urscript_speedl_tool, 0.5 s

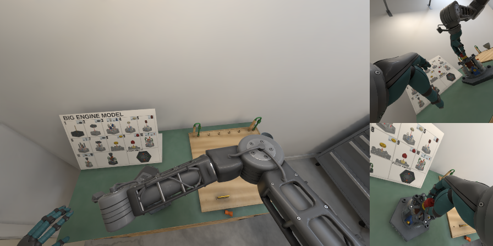R -137 567 153, 0 100 0, 30 0 95, 23, tips 15 27 125, 25 65 126, 6 66 125, -10 43 56. L -390 571 16, 34 64 68, -27 76 -58, 96, tips 15 12 123, 21 -106 124, 4 -106 125, -13 -107 122. Base. Camera 721, 0 78 62, 100 0 0

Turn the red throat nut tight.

speedl(in_tool([0.001, 0.002, 0.000, 0.02, 0.00, -0.87]), a=5) # right
rq_move(169) # right
set_thumb([-0.005, -0.031, 0.004]) # right
set_index([0.005, 0.028, 0.004]) # right
set_middle([0.000, 0.019, 0.002]) # right
set_ring([0.000, 0.000, 0.000]) # right
speedl(in_tool([0.000, 0.000, 0.000, 0.00, 0.00, 0.00]), a=5) # left
rq_move(0) # left
set_thumb([0.000, 0.000, 0.000]) # left
set_index([0.000, 0.000, 0.000]) # left
set_middle([0.000, 0.000, 0.000]) # left
set_ring([0.000, 0.000, 0.000]) # left
set_base([0.000, 0.000, 0.000])
